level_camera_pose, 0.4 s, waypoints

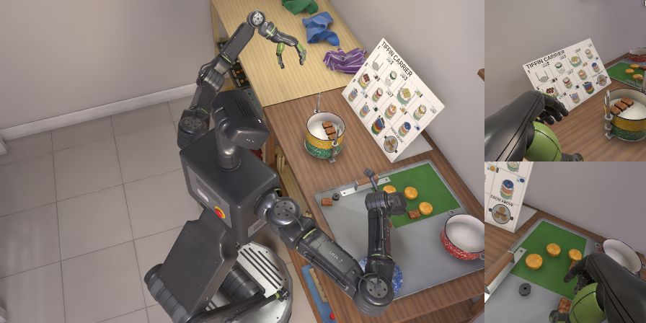R 442 1355 825, -10 95 30, 96 1 29, 30, tips 15 15 124, 15 78 125, 7 43 74, -10 40 66, -22 39 60. L 154 1217 1406, 19 89 -42, -98 18 -6, 60, tips 15 -9 125, 21 -85 125, 4 -84 125, -12 -85 122, -27 -87 109. Base. Camera 2286, -3 80 60, 100 4 0
R611839456490595530596501529030t500500500i500500500m500500500r500500500l500500500 L539804601519589458402518494060t500500500i500500500m500500500r500500500l500500500 B500500500

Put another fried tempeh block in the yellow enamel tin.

R615849449488593535596502528030l501500500
